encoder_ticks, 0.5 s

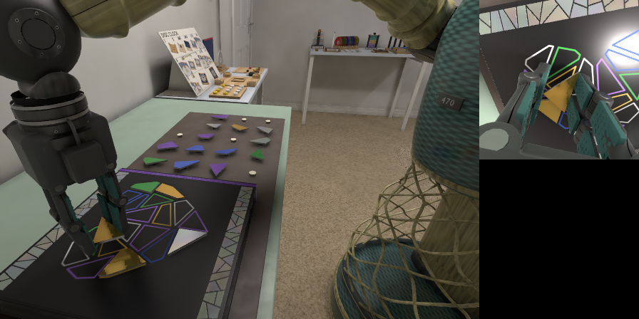R joints 115 -12 38 54 -31 -68 88, 893 198 865, 0 0 -100, -73 -69 0, 33. Torso joints 511. Camera 743 477 1110, -13 -86 -50, -99 15 0
3359,1908,2481,2659,1690,1270,3046,33,511

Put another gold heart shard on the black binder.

3355,1907,2478,2660,1690,1278,3049,29,511
